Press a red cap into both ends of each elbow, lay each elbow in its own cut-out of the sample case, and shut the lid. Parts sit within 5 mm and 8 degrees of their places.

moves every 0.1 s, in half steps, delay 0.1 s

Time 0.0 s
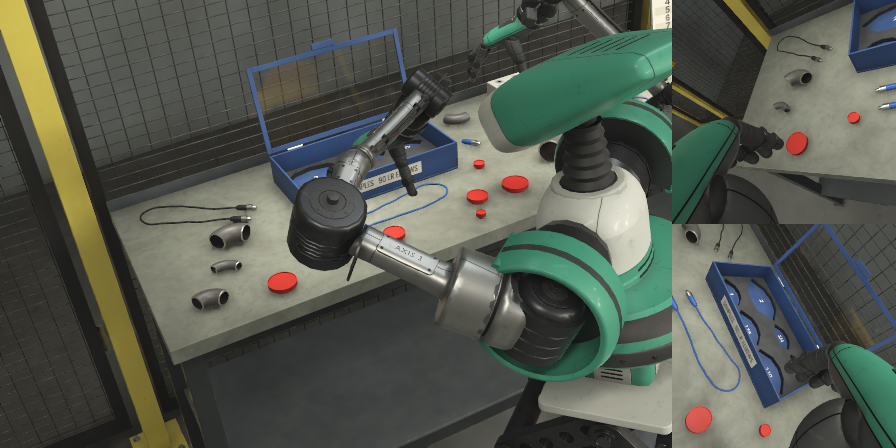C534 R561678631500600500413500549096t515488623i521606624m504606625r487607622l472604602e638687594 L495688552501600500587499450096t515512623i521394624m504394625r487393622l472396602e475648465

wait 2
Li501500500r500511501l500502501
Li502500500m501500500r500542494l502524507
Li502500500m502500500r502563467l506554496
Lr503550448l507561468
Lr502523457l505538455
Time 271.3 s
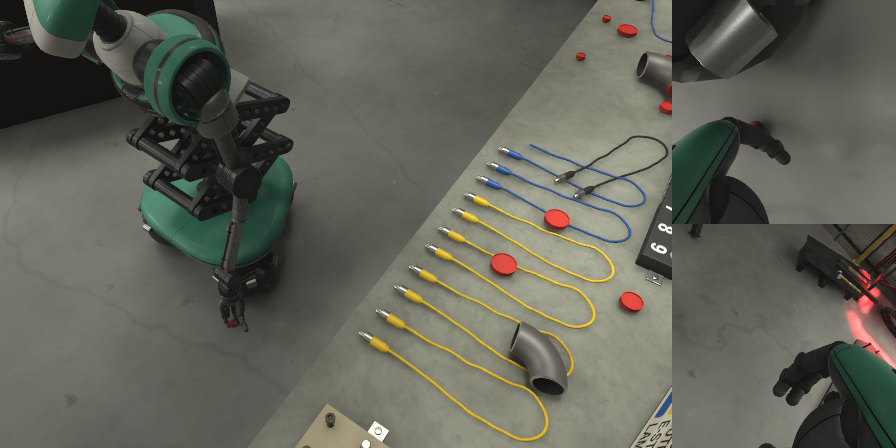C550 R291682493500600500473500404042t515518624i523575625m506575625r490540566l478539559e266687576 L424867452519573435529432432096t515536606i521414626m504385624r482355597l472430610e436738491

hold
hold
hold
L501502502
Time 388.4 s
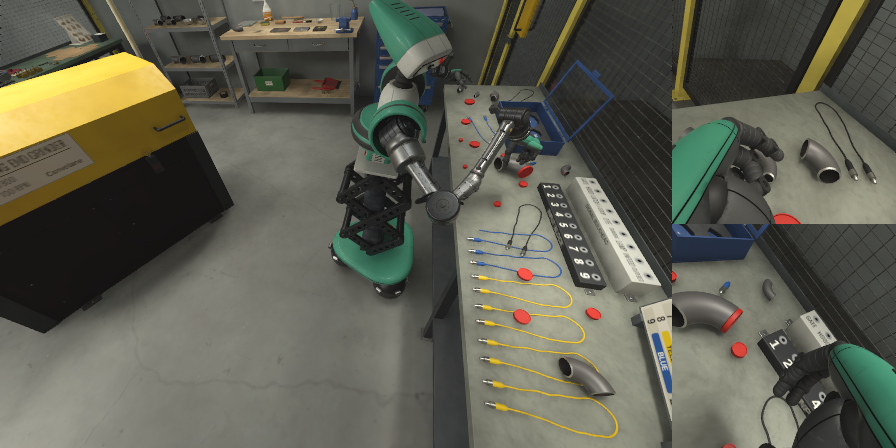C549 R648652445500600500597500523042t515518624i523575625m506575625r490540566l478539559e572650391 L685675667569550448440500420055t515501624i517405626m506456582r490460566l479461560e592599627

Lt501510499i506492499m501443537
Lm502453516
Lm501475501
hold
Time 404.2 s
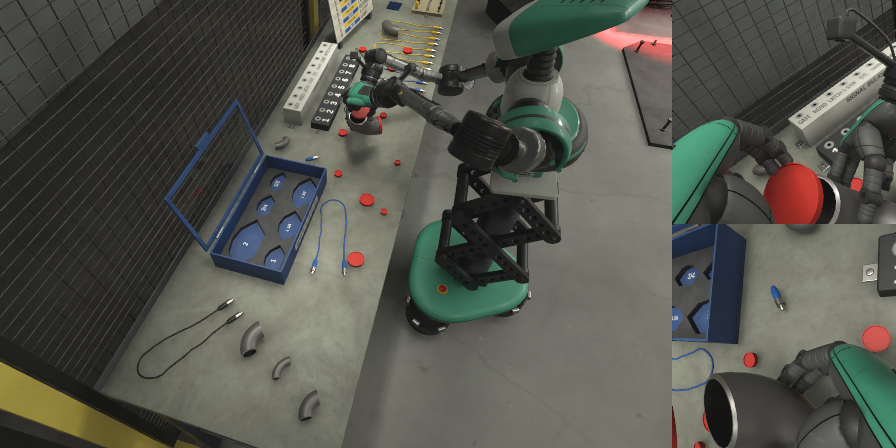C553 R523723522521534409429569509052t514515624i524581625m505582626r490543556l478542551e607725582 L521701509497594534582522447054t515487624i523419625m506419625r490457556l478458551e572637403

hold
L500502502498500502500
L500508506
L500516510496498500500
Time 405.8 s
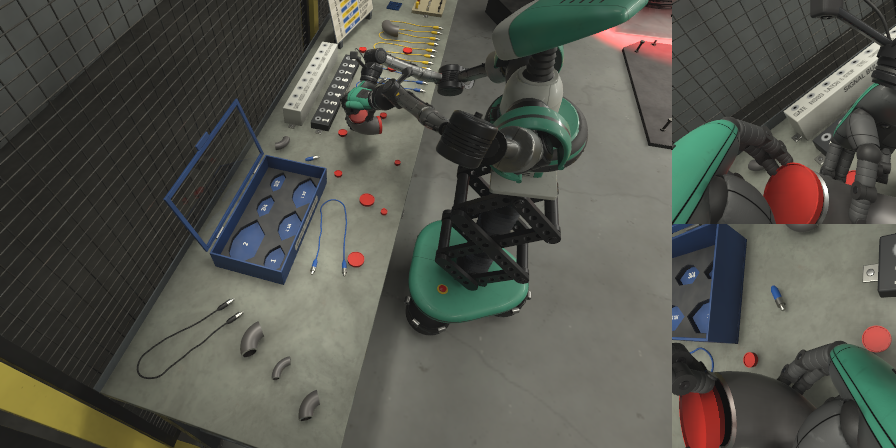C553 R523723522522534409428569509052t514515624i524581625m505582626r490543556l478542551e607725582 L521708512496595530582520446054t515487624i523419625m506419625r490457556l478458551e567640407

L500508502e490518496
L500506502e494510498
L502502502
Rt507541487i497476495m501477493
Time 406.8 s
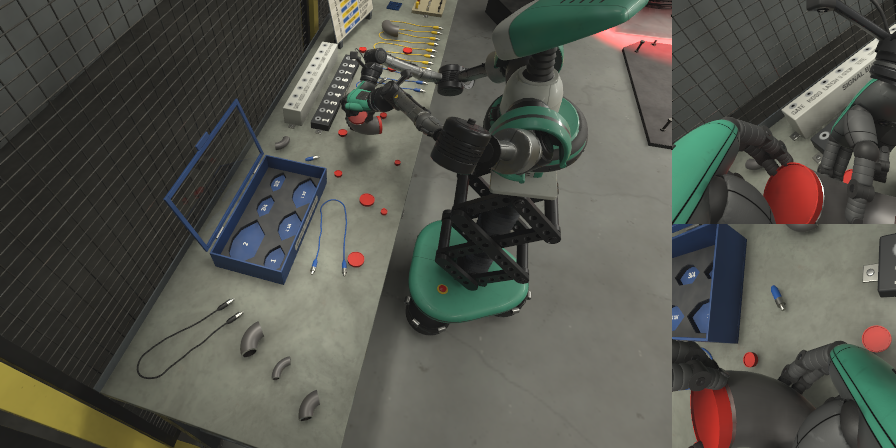C553 R523723522522534409429569509052t515515624i523581625m506582626r490543556l478542551e607725582 L520710513496595530582520446052t515486624i524419625m506419625r490457556l478458551e564644407

L502526508
L502536512
Rt504539487i499476496m500476493 L504538512
L504536510
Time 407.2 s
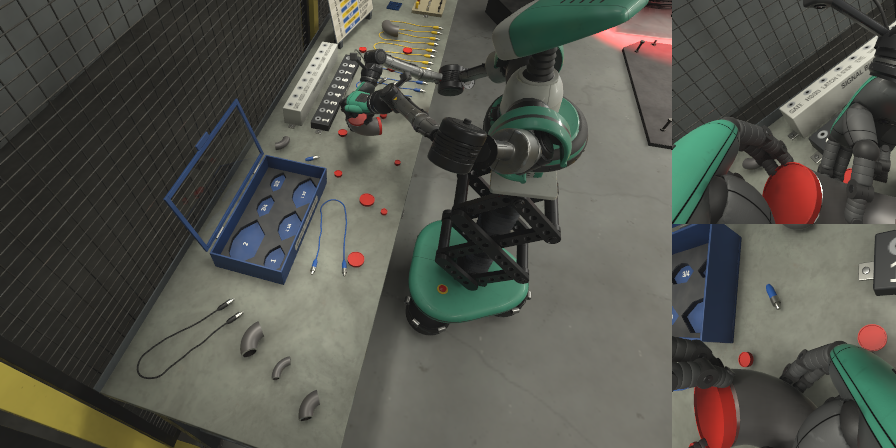C553 R523725523522535409429570510052t514517624i522584625m505585626r490543556l478542551e608725582 L520713515496595530582521446052t515487624i524419625m506419625r490457556l478458551e563645408

hold
hold
R500476492 L506512498
L508500496
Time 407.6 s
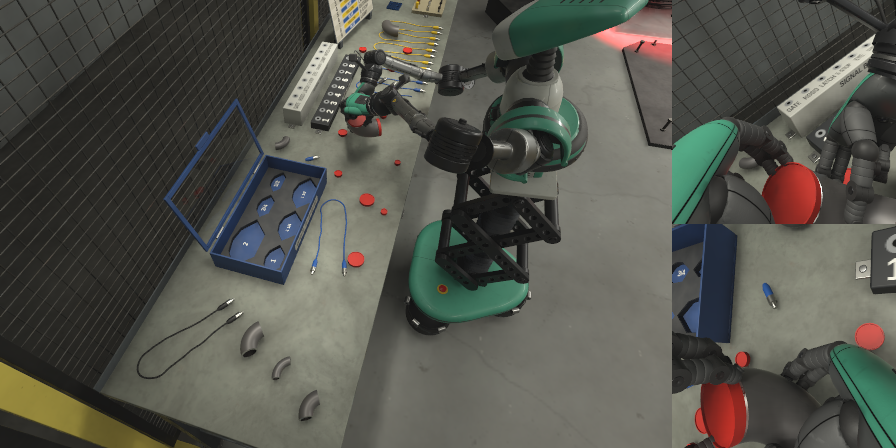C553 R523726523522535409430571511051t510521623i523586625m502588626r490543556l478542551e608725582 L520715516496595531582521446052t515487624i524420625m506420625r490457556l478458551e562646409

L506484490
L506472486
R500488498498500502500 L506470488
R500496502t506537488i497476496m501475494 L504474490
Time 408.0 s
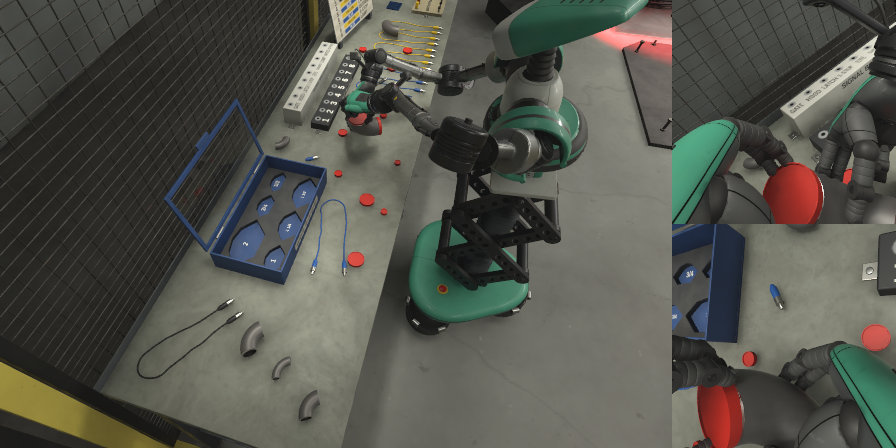C553 R523723522522534409429569509051t512517624i525583626m504585626r490543556l478542551e607725582 L520710513496595530582520446052t516487624i524420625m506420625r490457556l478458551e565643406

L502482494
Ri497480497m501479495
Lt501465492m500517496
hold
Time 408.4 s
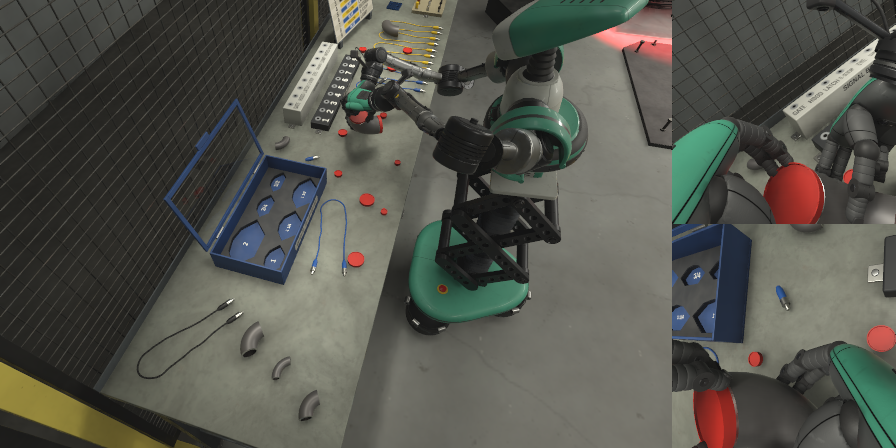C553 R523722521522533408428569508052t513516624i525581626m505583626r490543556l478542551e607725582 L521709513496595530582520446052t516487624i524419625m506420625r490457556l478458551e565643406

Lt500473495i499513499m500513498
Rt505541486i497480496 Lt500491499i500505500m500505499
Lt500501500i499500500m500500499
L500490498t500502500i499499500m500499500
Lt500501500i500498500m500498500
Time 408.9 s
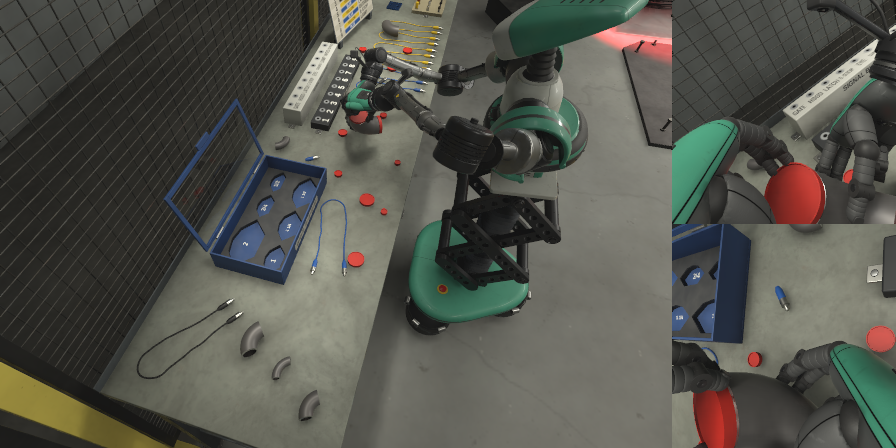C553 R523723522522534408428569509051t511516624i526582626m505584626r490543556l478542551e607725582 L521708512496595530582520446055t516488625i524418626m506419625r490457556l478458551e566643406

Rm500477494 Lt500505499i500496499m500496500r500501502l500501501
Lt499509500i500491500m500491500l501502503
Li500493500r500502506l501502506
Lt499504500i500497500m500496500r500501504l500500504
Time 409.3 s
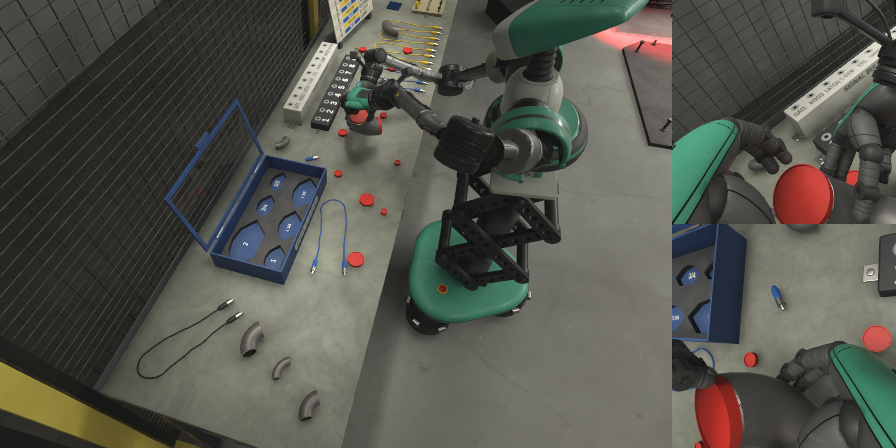C553 R523723522522534408429570509051t510517623i525582625m505585626r490543556l478542551e607725582 L520708512496595530582520446068t516495624i524411625m506412625r490458558l478460553e566642406

L502498500l500501503
Lt500499500r500500502l500500502
Rt509540487i497478496
L502494498r500500502l500500502
L502488496r500500502
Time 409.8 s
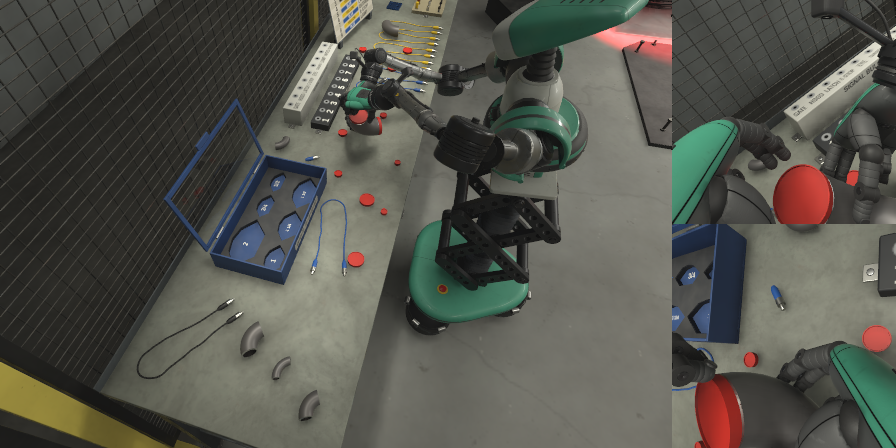C553 R523723522522534408429570509051t510517624i525582625m504585626r490543556l478542551e607725582 L520708512496595530582520446071t515496624i524411625m506410625r490459563l478460558e566642406

L502482490r500500502
R504496502506496506500 L504476478496502500500l501500501
R506498506512490512500 L504470464492502500500r500501501
R510498510522482518500 L506480450488504500500
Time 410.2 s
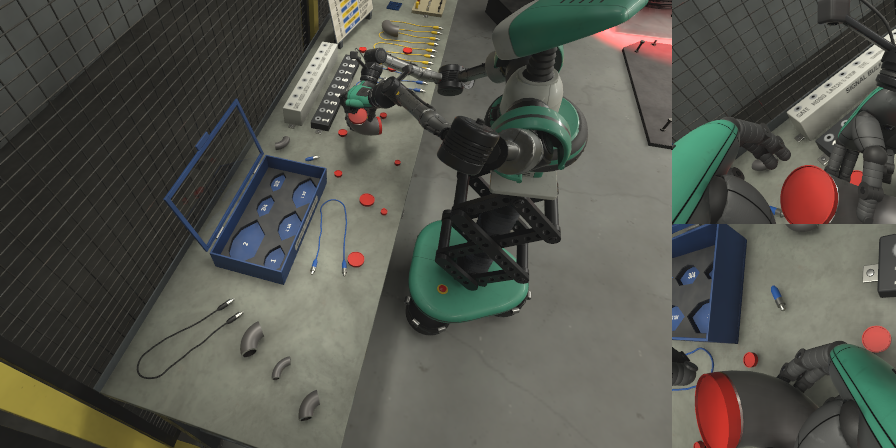C553 R524723523523537410427567509051t512517624i525583625m504585626r490543556l478542551e607724583 L521703509497596528581519445071t515496624i524411625m506410625r490459565l479461559e569641402

R512500514530476524500 L508496436482506498500
R514500516534474530500 L508510428478508496500
R514500516534474530500 L506514426476508496500e520522460
R516502516534472530500 L506518426476508498500
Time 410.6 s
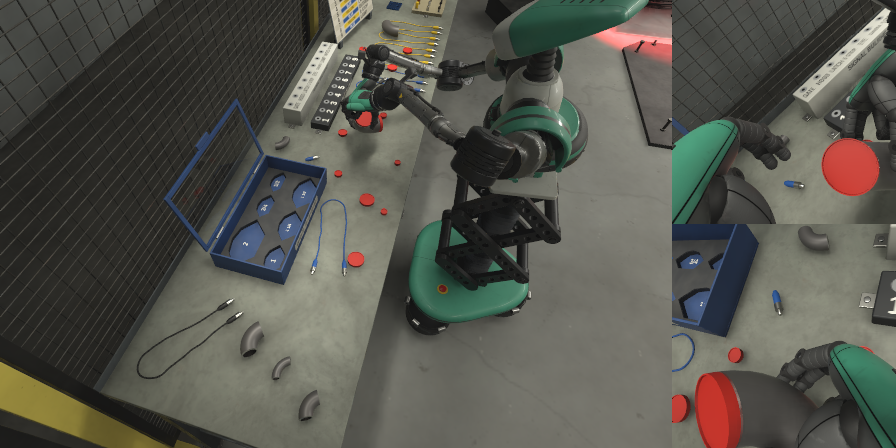C553 R526725526528557423416553509051t512517624i525583625m504585626r490543556l478542551e607722585 L522703497498598518579512440071t515496624i524411625m506410625r490460566l479461560e574642396

R516500514534472530500 L506516430478506498500
R518502514534472530500 L506514446482506498500
R518502514534472530500 L504508466488504500500
R518502516534472530500 L502504484494502500500
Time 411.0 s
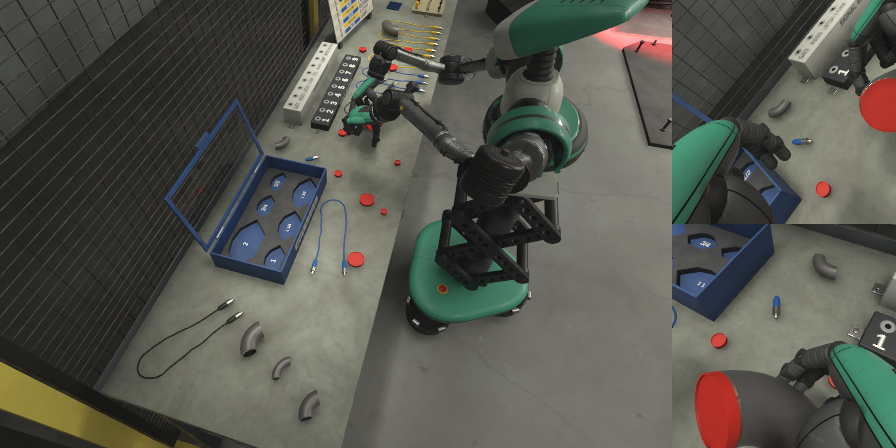C553 R530727530525583450404529500051t512517624i525582625m504584626r490543556l478542551e609718591 L522707481500600502576501435071t515496624i524411625m506410625r490460566l479461560e578648388

R518502514534472530500 L502500494
R518504514534472530500
R518508514534474530500
R518520512532474530500
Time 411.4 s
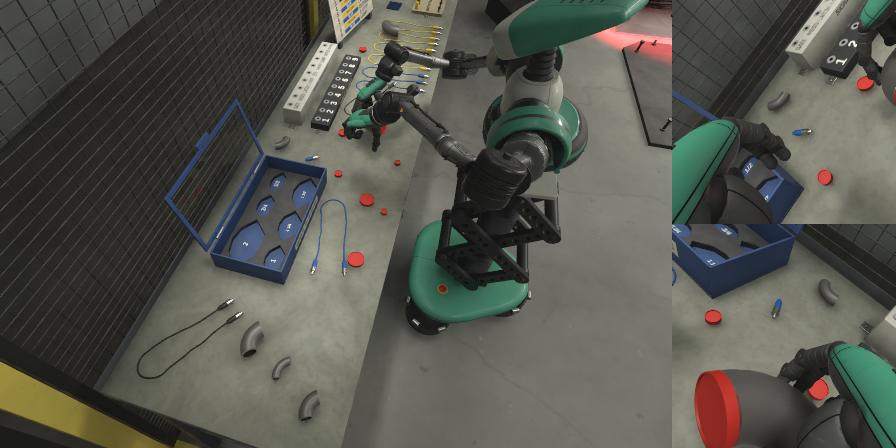C553 R533730534513597477402510484051t513517624i525582625m504584626r490543556l478542551e613717595 L523707480500600500575500434071t515496624i524411625m506410625r490460566l479461560e578648387

R518532512528476526500
R514546508522482518500
R510552504512490512500
R506546502506496506500t503540486e522508508
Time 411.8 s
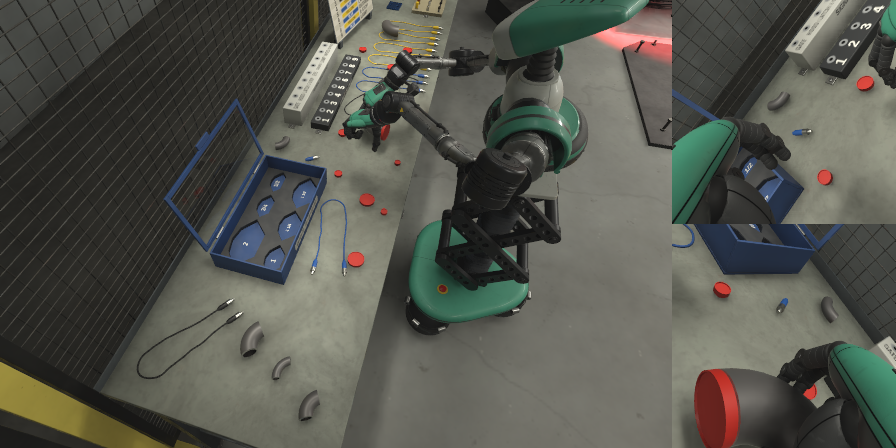C553 R535737537500600496404499471051t514517624i525582625m504584626r490543556l478542551e619718598 L523707480500600500576500434071t515496624i524411625m506410625r490460566l479461560e578648387

R502532500502498502500
R500516500
R502506500
R502500500
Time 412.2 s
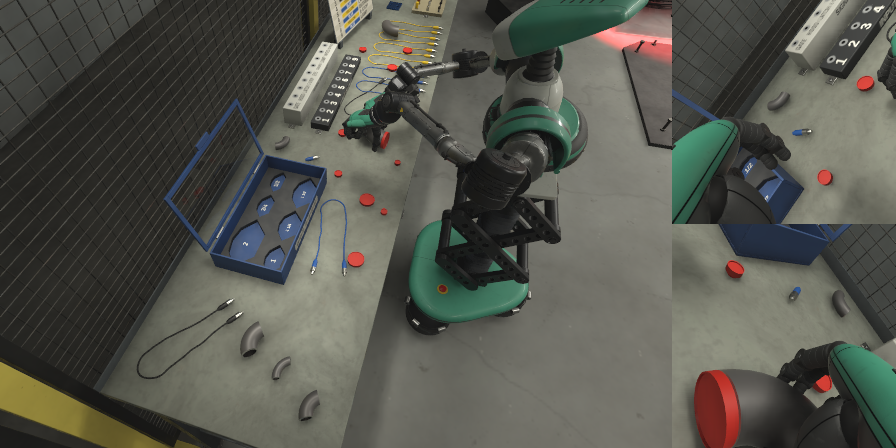C553 R535746538497600499405497468051t513517624i525582625m504584626r490543556l478542551e623720599 L523707480500600500576500434071t515496624i524411625m506410625r490460566l479461560e578648387

Rt504539487m501478494
R500496500
hold
R500500500t502531492i497484498m501483496
Rt500511499i499494500m500494500
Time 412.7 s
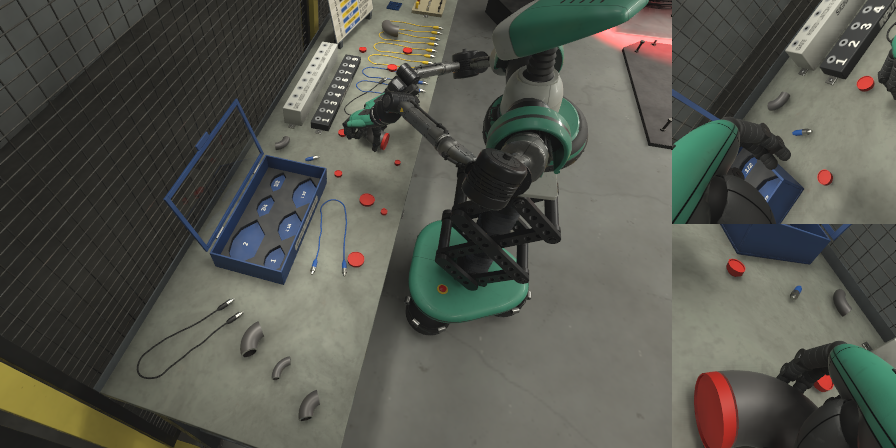C553 R535746538497600499405497469051t513516624i526582625m505584626r490543556l478542551e622720599 L523707480500600500576500434071t515496624i524411625m506410625r490460566l479461560e578648387

R502498500t500499500i500501500m500501500
Rt500499500i500501500m500501500
Rt500499500i500502500m500501500
Rt500499500i500502500m500502500
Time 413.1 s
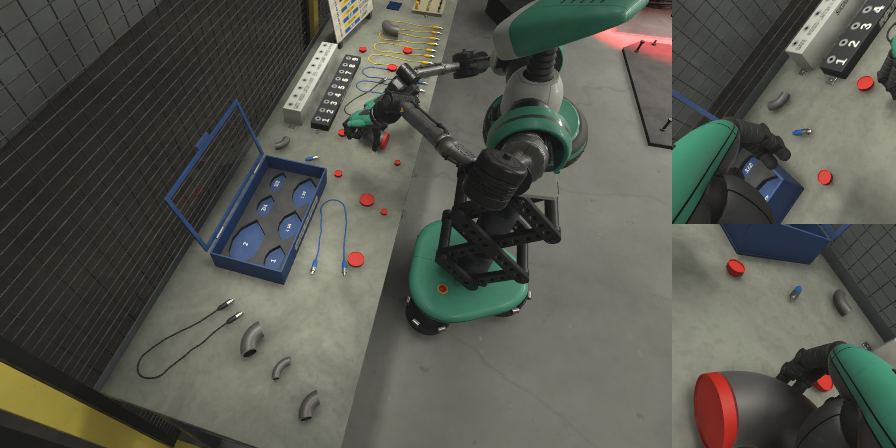C553 R535746538497600499405497469057t513514624i526585626m504586626r490543556l478542551e622720599 L523707480500600500576500434071t515496624i524411625m506410625r490460566l479461560e578648387

Rt501494500i500505500m500505500r500499501l500499501
Rt501488500i499510500m501511499r500497503
Rt501490500i499507500m501507499r500498506l501498505
Rt501495500i498502500m501502499r500499504l501499504
Ri499497500m501497500r500500503l501498504
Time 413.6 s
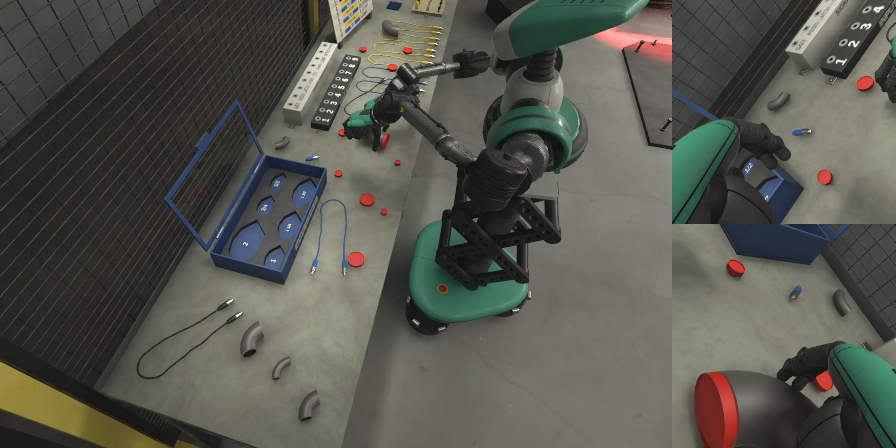C553 R535746538497600499405497469075t514504624i525594626m505595626r490540559l478540553e623720599 L523707480500600500576500434071t515496624i524411625m506410625r490460566l479461560e578648387

R500498500m501496500r500500502l500500504
Ri500498500m501496500r500500502
Rr500500502l500500502
R500498500m500499500r500500502l500500501
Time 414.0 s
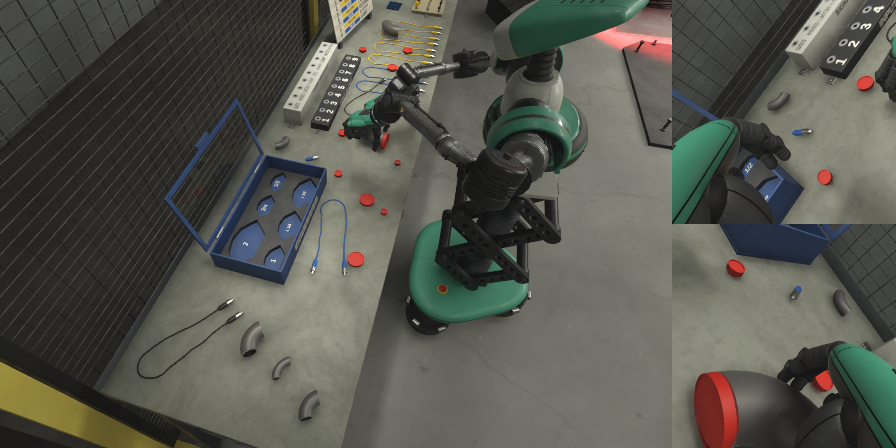C553 R535746538497600499405497469073t515503624i524591626m506591625r490540563l478539558e623720599 L523707480500600500576500434071t515496624i524411625m506410625r490460566l479461560e578648387

R502498500498500504500r500500502
R502498500496500510500r500500502
R504500502494500518500
R504502504492500524500
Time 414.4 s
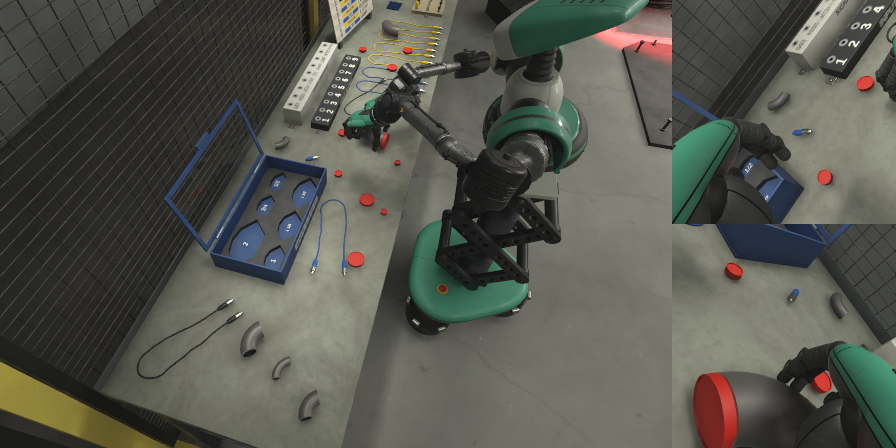C553 R535746537492600497405491469072t515503624i524590626m506590625r490540566l478539559e626720600 L523707480500600500576500434071t515496624i524411625m506410625r490460566l479461560e578648387

R506502502492500526500
R504500502490500528500
R504502502490500528500
R504502502490498526500
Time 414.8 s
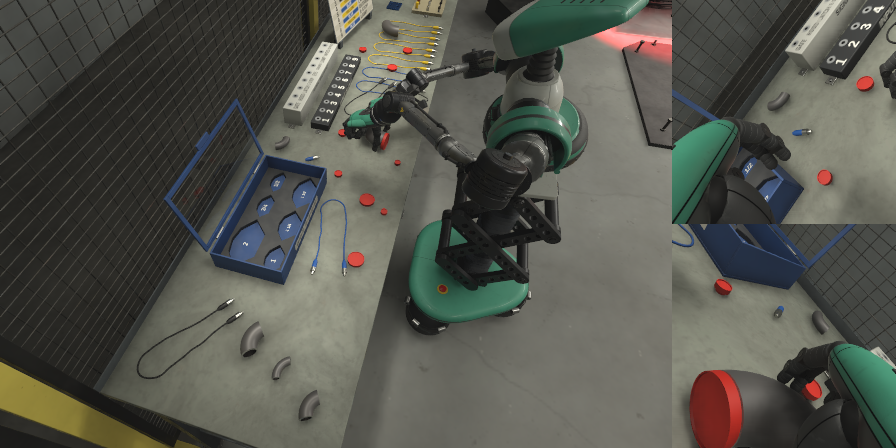C553 R535746538472596491409471470072t515503624i524590626m506590625r490540566l478539559e637722603 L523707480500600500576500434071t515496624i524411625m506410625r490460566l479461560e578648387

R504502502494498520500
R504502502496500514500
hold
hold
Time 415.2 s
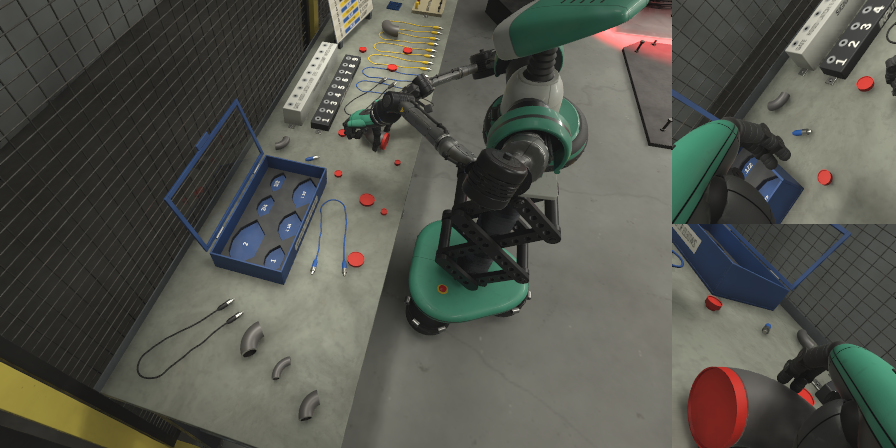C553 R536746538460591486414458470072t515503624i524590626m506590625r490540566l478539559e643723603 L523707480500600500576500434071t515496624i524411625m506410625r490460566l479461560e578648387

hold
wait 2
L500498498
L496496492498498500500
L490492478498494502500
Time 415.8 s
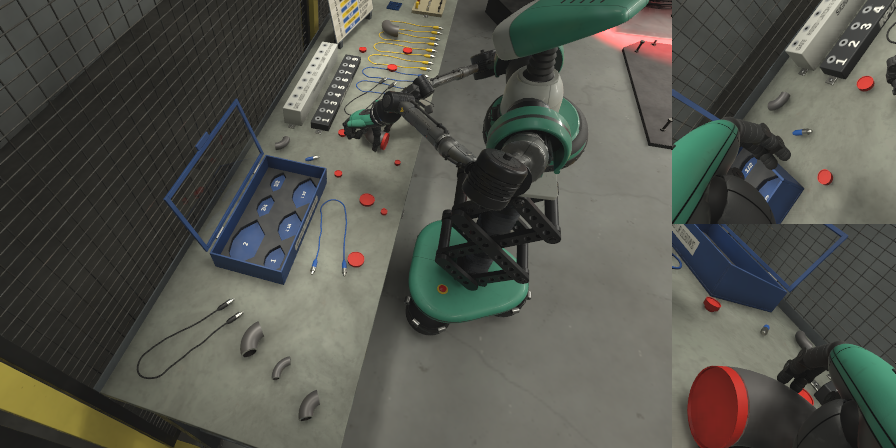C553 R536746538460591486414458470072t515503624i524590626m506590625r490540566l478539559e643723603 L523707479500600500576500435071t515496624i524411625m506410625r490460566l479461560e578648387

L484486460498490504500
L480482444498486506500e526510478
R500498498 L476478432496484506500e532510474
L476476422496482506500e536520468
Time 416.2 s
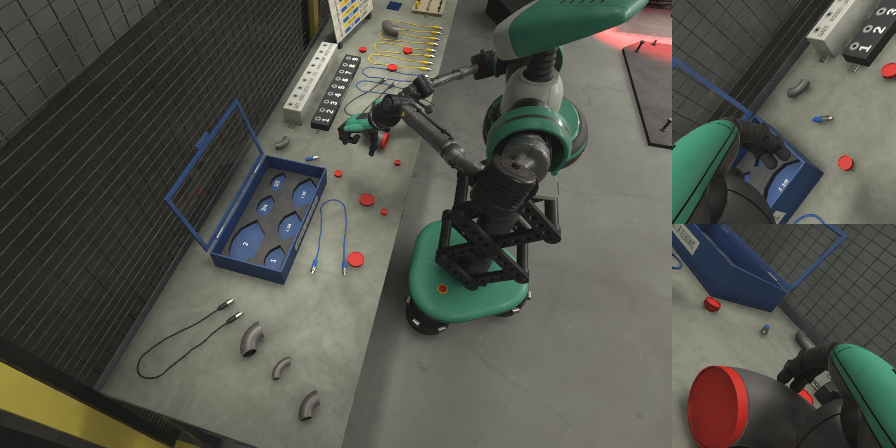C553 R536746538460591486414458470072t515503624i524590626m506590625r490540566l478539559e642723603 L518703468496600498582502442071t515496624i524411625m506410625r490460566l479461560e584650382

L478478416498480504500e536532466
R500500500 L482480414500478504500e536540466
L488486416500478502500e534548468
L494490424500482500500e528556472
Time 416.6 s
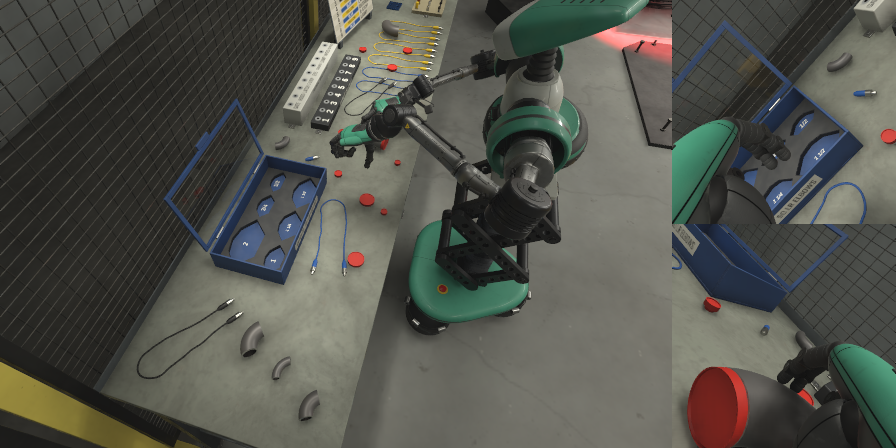C553 R536746538460591486414458470072t515503624i524590626m506590625r490540566l478539559e642723603 L514699452494600498589504454071t515496624i524411625m506410625r490460566l479461560e590657376

L498498436502486498500e520564478
L498502452504488496500e510562486
L502508468504492494500e500564496
Re500500500 L504510484504496494500e490564500
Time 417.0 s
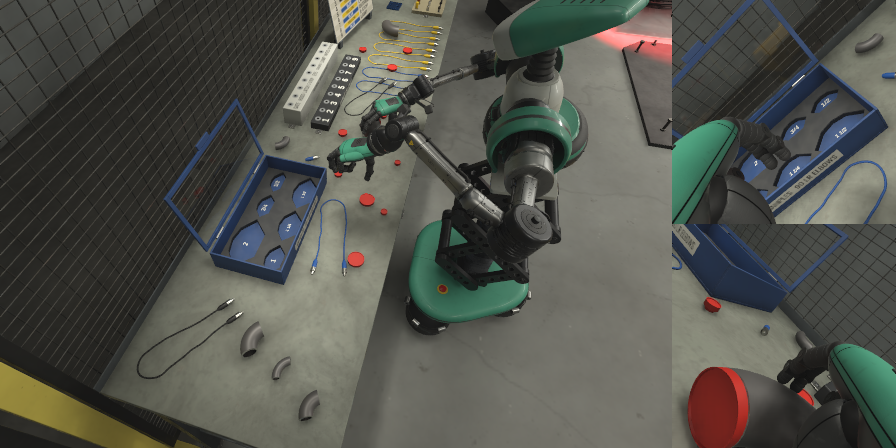C553 R536746538460591486414458470072t515503624i524590626m506590625r490540566l478539559e642723603 L513699440495600500593504463071t515496624i524411625m506410625r490460566l479461560e594671371

L502508500502502496500e480562508
L504506514502506496500e474554514
L504504524500508496500e466548520
L504500532500508496500
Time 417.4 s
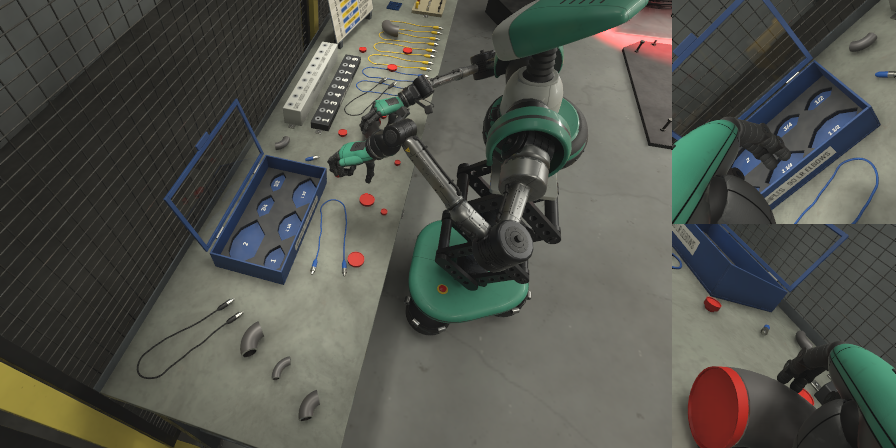C553 R535746538460591487414458470072t515503624i524590626m506590625r490540566l478539559e642723603 L514700442499600502592502461071t515496624i524411625m506410625r490460566l479461560e589687373

L502498534498510498500
L502494534498510500500
L504496530498510500500
L504496524498508500500
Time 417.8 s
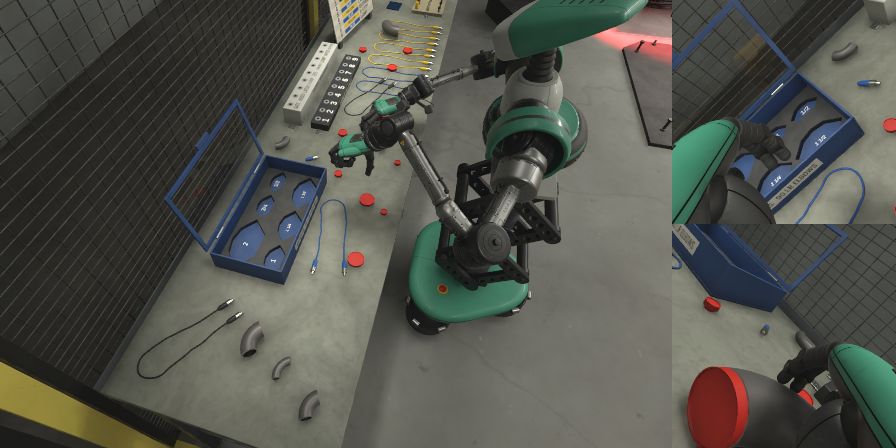C553 R535746538460591487414458470072t515503624i524590626m506590625r490540566l478539559e642723603 L514700449500600501589500454071t515496624i524411625m506410625r490460566l479461560e581693379

L502494518498506500500e484502512
hold
hold
hold
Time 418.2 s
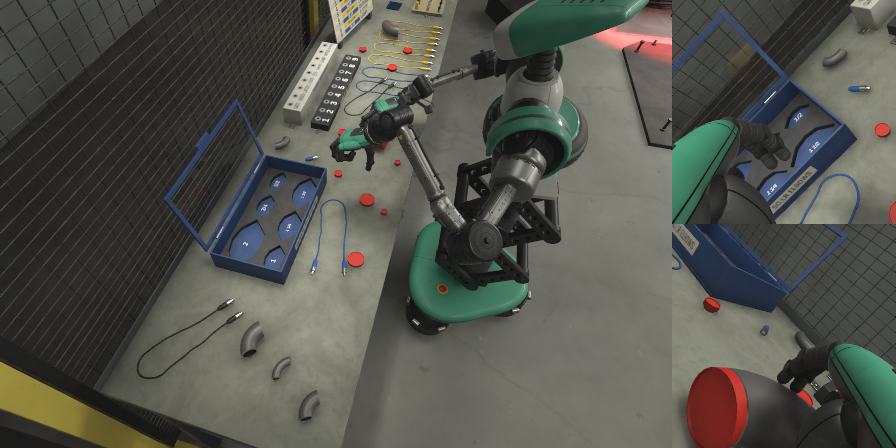C553 R536746538460591487414458470072t515503624i524590626m506590625r490540566l478539559e642723603 L515699451500600500588500452071t515496624i524411625m506410625r490460566l479461560e579693380

L500500500
hold
R500500500
R498504500
R498506500
hold
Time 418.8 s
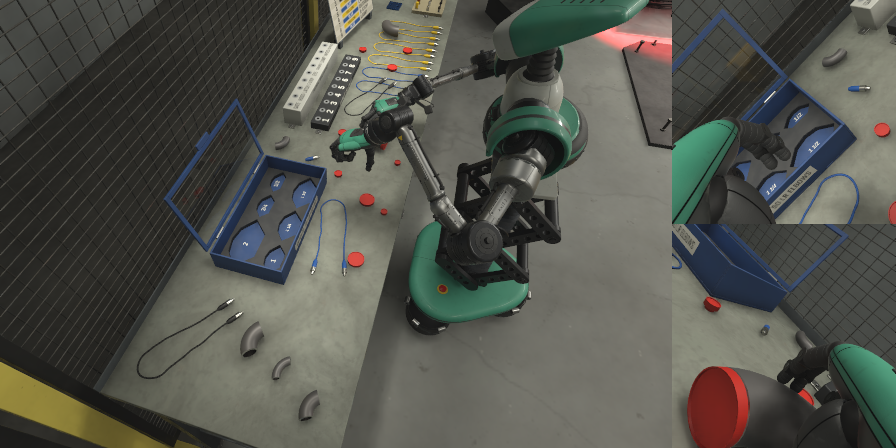C553 R535747538460591487414458470072t515503624i524590626m506590625r490540566l478539559e642723603 L515699451500600500588500452071t515496624i524411625m506410625r490460566l479461560e579693380

hold
Rt500505500i500497500m500496500
Rt500506500i500496500m500495500
Rt500506500m500495500
Rt500505500i500496500m500495500
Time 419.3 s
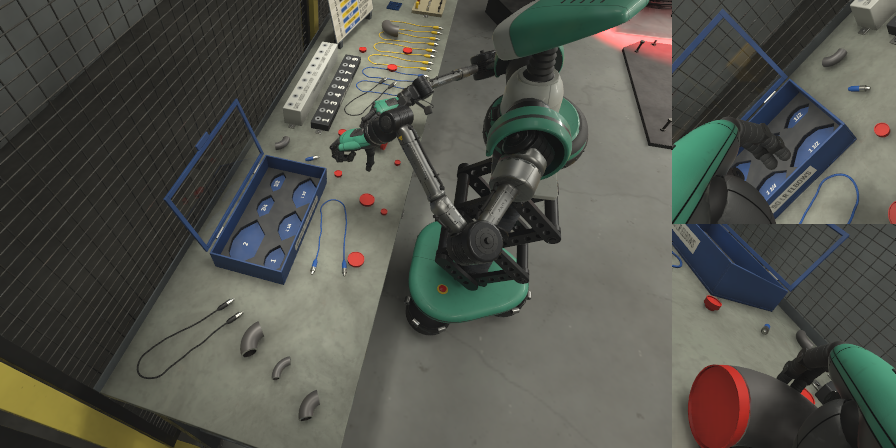C553 R535747538460591487414458470064t515508624i524587626m506587625r490540566l478539559e642723603 L515699451500600500588500452071t515496624i524411625m506410625r490460566l479461560e579693380

Rt500505500i500496500m500501500
Rt501500500i500496500m500501500
Rt501509500m500495499
Rt501522497i499491499m500488498r500500498l501500498
Rt502534493i498484499m500482497r500500497
Rt503535492i498483498l501501497
Rt503535492i498481498m499481496r500500497
Rr500500497l501500498
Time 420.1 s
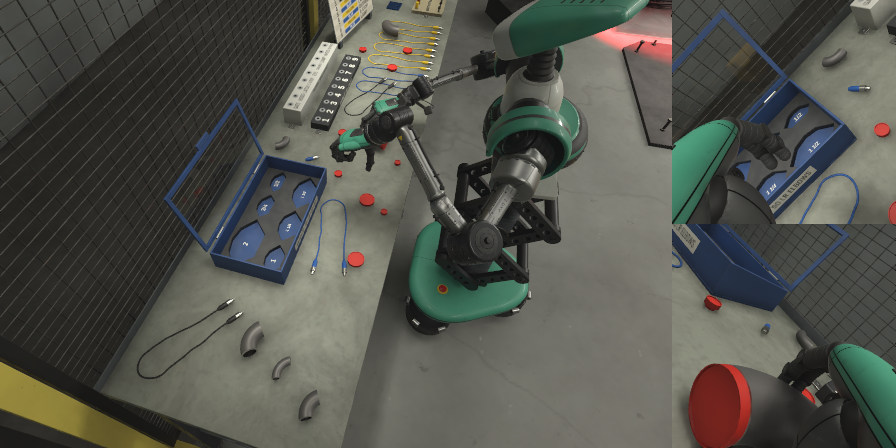C553 R535747538460591487414458470057t515513624i524585625m506585625r490540563l479540557e642723603 L515699451500600500588500452071t515496624i524411625m506410625r490460566l479461560e579693380

Rr500500497l500500498
Rr500500497l500500498
hold
Rr500501497l500501498
hold
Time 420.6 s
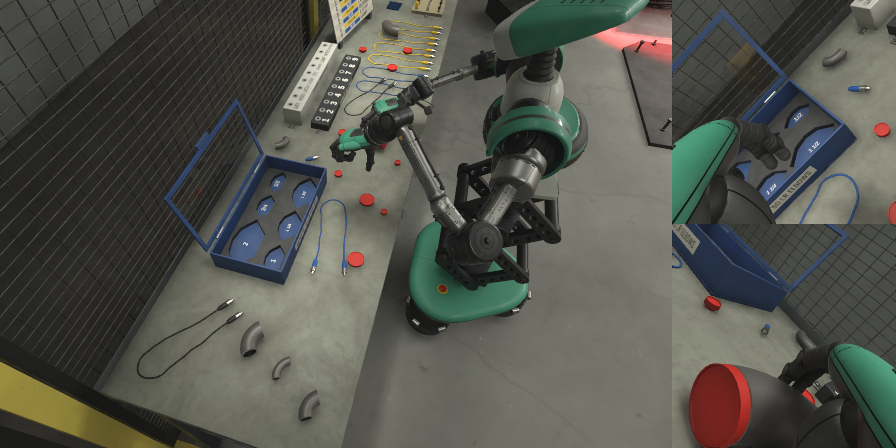C553 R535747538460591486414458470057t515513624i523584625m505585625r491540558l479540553e642723603 L515699451500600500588500452071t515496624i524411625m506410625r490460566l479461560e579693380

hold
Rr499501499l500501498
hold
R498502500
Rr500502499
hold
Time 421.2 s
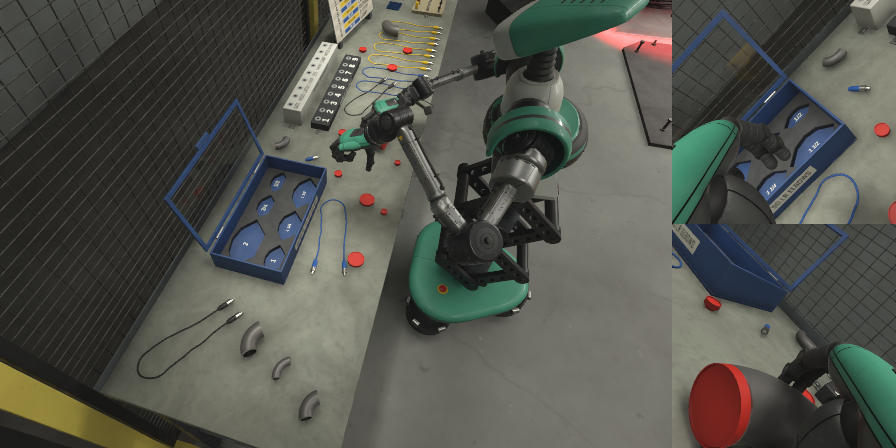C553 R535747538460591486414458470057t515513624i523584625m505585625r490542556l478542551e642723603 L515699451500600500588500452071t515496624i524411625m506410625r490460566l479461560e579693380

hold
Rt502537490i499480497m501480496
R500500500t503539489i499479497m501479496
R500496500t503540489
R500488500
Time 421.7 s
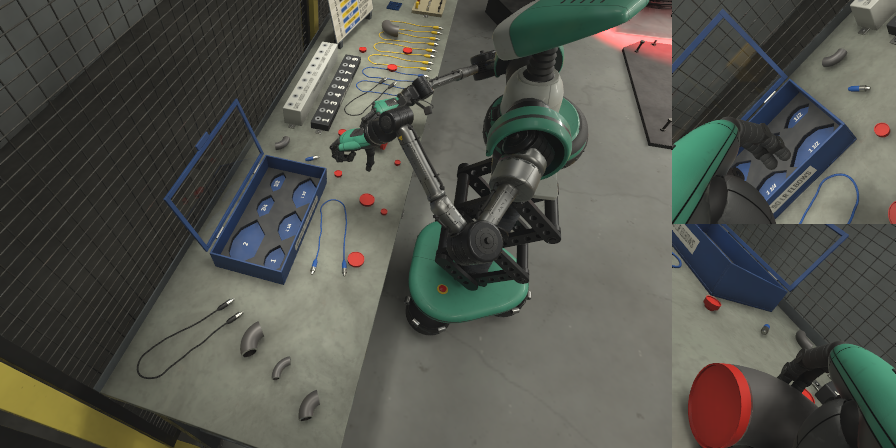C553 R535747538460591486414458470056t515513624i525584625m507585625r490543556l478542551e642723603 L515699451500600500588500452071t515496624i524411625m506410625r490460566l479461560e579693380

R500478500
R500470500
R502470500 L502498500
R502474500
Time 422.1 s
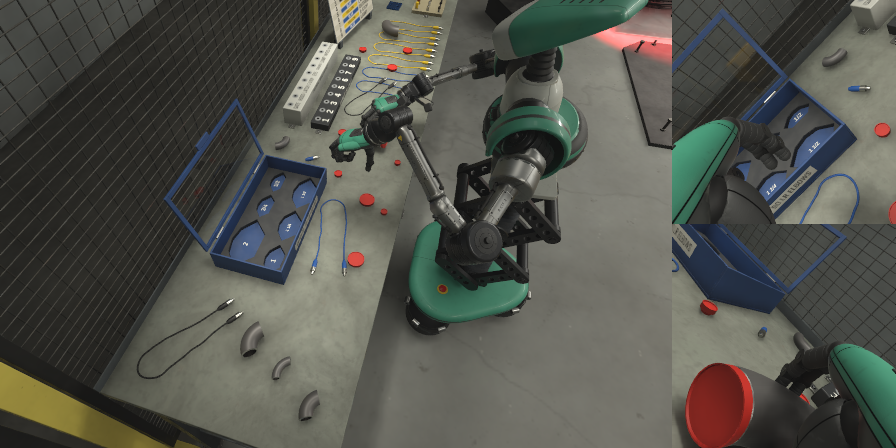C553 R535743538460591486414458471053t514514624i525582625m507582626r490543556l478542551e641722603 L514699451500600500588500452071t515496624i524411625m506410625r490460566l479461560e579693380

R502482500
hold
R502492500
hold
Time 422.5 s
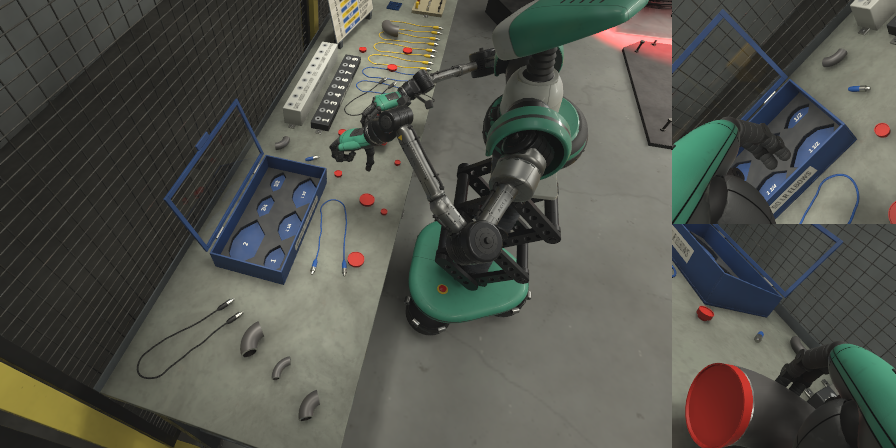C553 R535741538460591486414458470053t514514624i525582625m507582626r490543556l478542551e641721604 L515699451500600500588500452071t515496624i524411625m506410625r490460566l479461560e579693380

R502492500 L502500502
R500482500 L506502512500502500500
R498468502500502500500 L508506526500506500500
R484448510500508498500 L514512546500510500500
R466436518500516494500 L518516562500512500500
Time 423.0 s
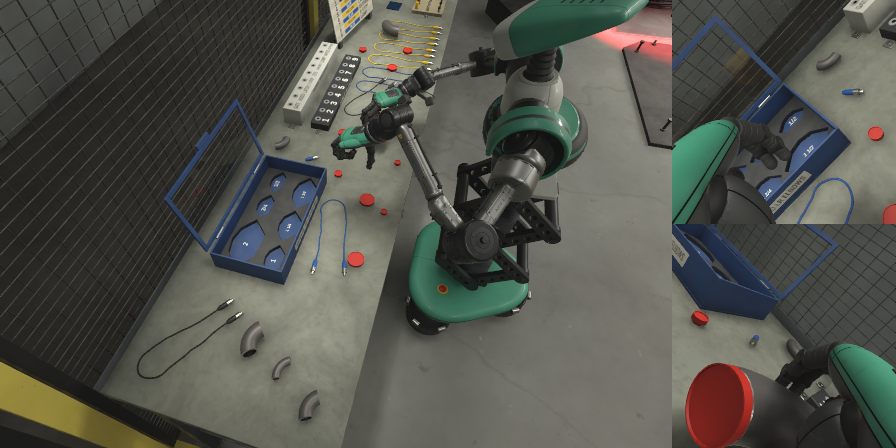C553 R534737538460591487414458472053t514513624i525582625m507582626r490543556l478542551e640721604 L516700455500600500586500449071t515496624i524411625m506410625r490460566l479461560e578694381

R438440534500528490500t504540488i497482497e428494482 L520516570500514500500
R414454548500538486500e412496470 L520518572500516500500
R398462556500546484500e400492458 L520518572500516500500
R394468556500550484500e396484450 L518518568500514500500
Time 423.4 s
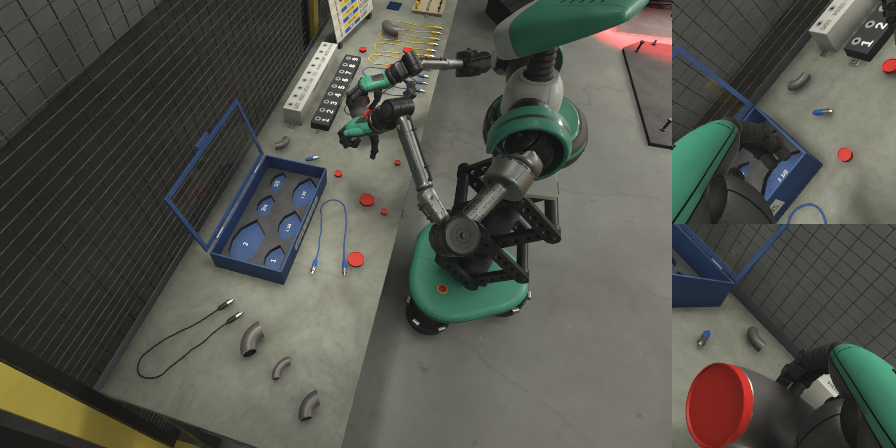C553 R520726547466594495406466492053t515514624i524582625m507582626r490543556l478542551e626720601 L520704470500600500580500440071t515496624i524411625m506410625r490460566l479461560e571699389

R392468558500552484500e396472444 L516512552500510500500
R392468560500550484500e398458438 L512508534500508502500
R392470560500550484500e400442434 L508504516
R398472556502548484500e408430430 L504500504
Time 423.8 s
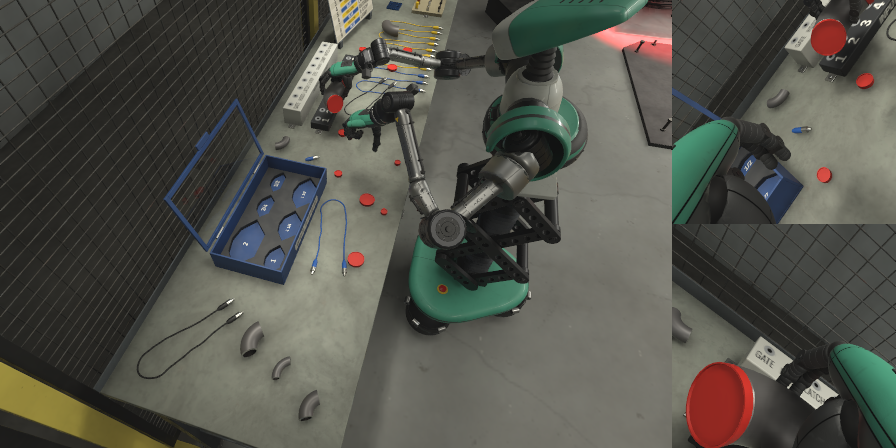C553 R494720562481598505407480532053t515514624i524582625m507582626r490543556l478542551e598711585 L523707480500600499576500434071t515496624i524411625m506410625r490460566l479461560e566703396

R422476542502538488500e430436438
R448480528502524494500
R476488516502512498500
hold
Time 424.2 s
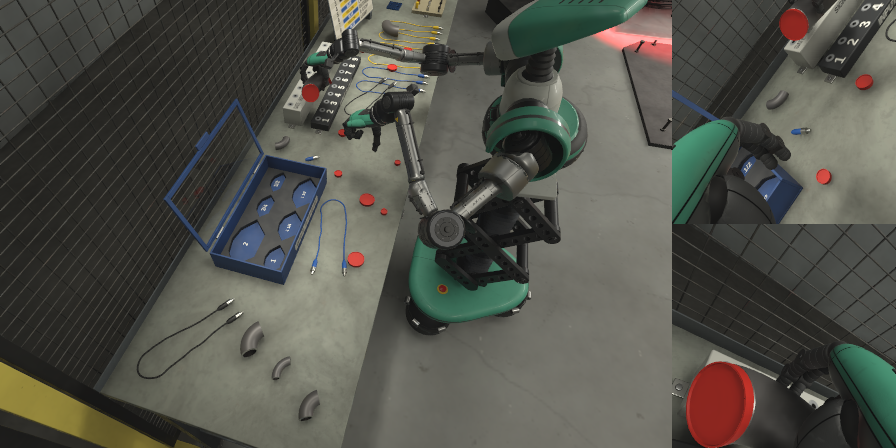C553 R482717569489599507414487550053t515514624i524582625m507583626r490543556l478542551e588701576 L522707480500600499576500434071t515496624i524411625m506410625r490460566l479461560e566703397

hold
R502496500502500502500
B500501501
B500507502
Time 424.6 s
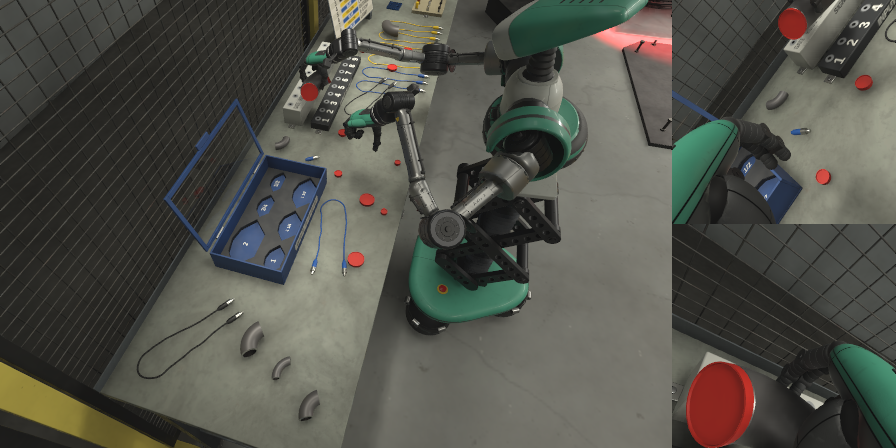C553 R482717569489599508415486550053t515514624i524582625m507583626r490543556l478542551e587700575 L523707480500600500576500434071t515496624i524411625m506410625r490460566l479461560e566703396

B501517505
B502528509
B502539513
B502548516
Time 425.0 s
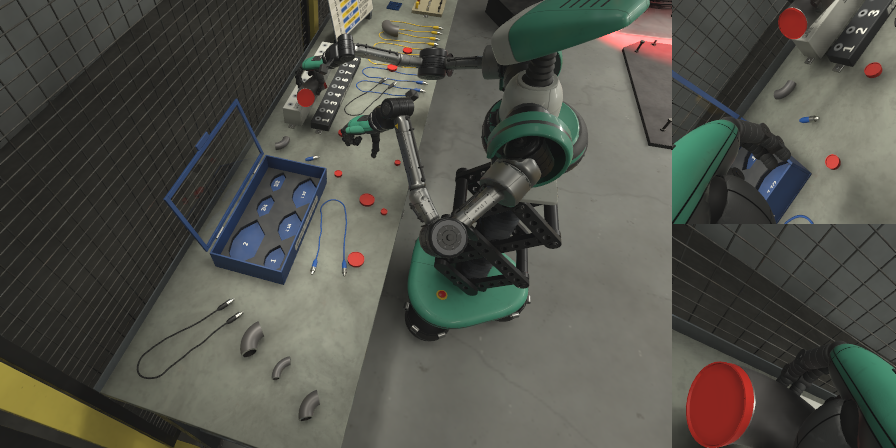C553 R477718555488599508413486548053t515514624i524582625m507583626r490543556l478542551e581700563 L520707467499600499577500436071t515496624i524411625m506410625r490460566l479461560e565703384

B502554517
B502557518
B502557518
B502554518
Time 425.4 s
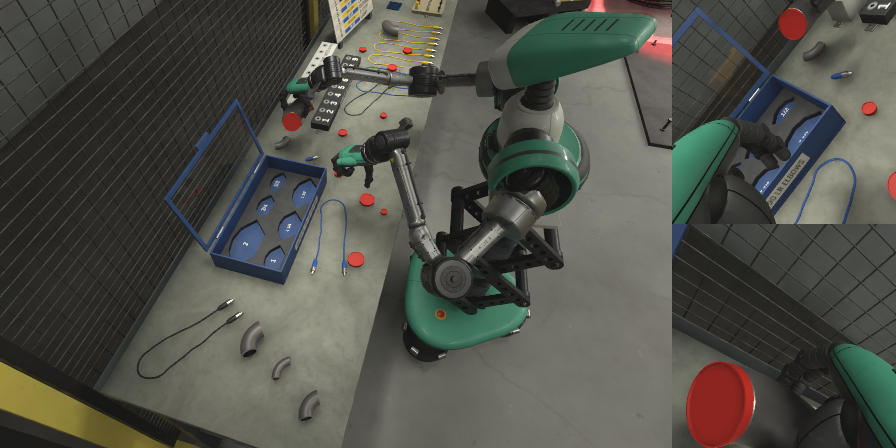C553 R466717522488599508411486543053t515514624i524582625m507583626r490543556l478542551e570700536 L514707437500600500580500441071t515496624i524411625m506410625r490460566l479461560e563703357

B501549516
B501541514
L504496504500500500500 B501531510
B501520507
